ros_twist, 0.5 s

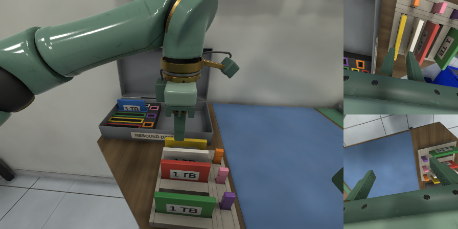R 377 -165 231, 0 0 -100, 0 100 0, 110. L 558 15 111, 0 0 -100, -100 -1 0, 24. Base. Head 6 34. Camera 316 9 317, 82 8 -56, 10 -100 0

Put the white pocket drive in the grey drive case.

right_twist: {linear: {x: 0.000, y: 0.000, z: 0.000}, angular: {x: 0.00, y: 0.00, z: 0.00}}
right_gripper: {position: 0.110}
left_twist: {linear: {x: -0.045, y: -0.027, z: -0.029}, angular: {x: 0.01, y: 0.01, z: 0.00}}
left_gripper: {position: 0.024}
cmd_vel: {linear: {x: 0.000, y: 0.000}, angular: {z: 0.000}}
head: {pan: 0.00, tilt: 0.00}
